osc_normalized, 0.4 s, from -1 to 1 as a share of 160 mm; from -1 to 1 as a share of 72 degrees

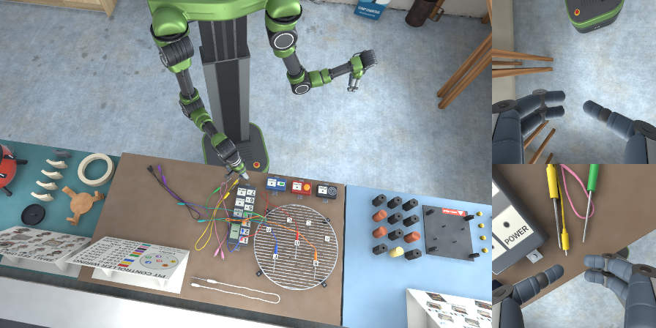R 457 -55 897, -5 -5 -100, -75 -66 7, 26, tips 0 -22 129, 12 21 130, -12 21 131. L 98 664 955, 24 -18 -96, -91 30 -28, 23, tips 0 21 129, 12 -20 131, -12 -19 131. Base. Camera 1066 -130 2389, -40 8 -91, 21 98 0

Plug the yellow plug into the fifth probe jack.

[0.044, -0.150, -0.042, -0.001, 0.001, -0.013, 0.25, 0.000, -0.019, 0.000, 0.000, 0.019, 0.000, 0.000, 0.025, 0.000, 0.000, 0.000, 0.000, 0.000, 0.000, 0.000, 0.63, 0.000, 0.000, 0.000, 0.000, 0.000, 0.000, 0.000, 0.000, 0.000, 0.000, 0.000, 0.000]
